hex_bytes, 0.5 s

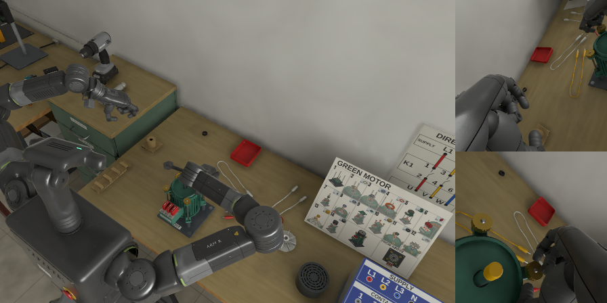R -35 1053 755, 0 100 0, 40 0 92, 21, tips 16 21 106, 17 71 107, 7 44 74, -10 40 65, -22 40 58. L -332 873 908, 0 100 1, -94 1 -35, 20, tips 17 -22 106, 17 -72 108, 6 -43 74, -10 -40 66, -22 -39 60. Base. Camera 1225, 4 75 66, 100 -5 0

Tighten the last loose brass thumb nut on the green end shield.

7F18058087FF8050B1CC38008008008008008008008008008008008008057F38138057FD7FE800800800C9E800800800800800800800800800800800800800800800800800800
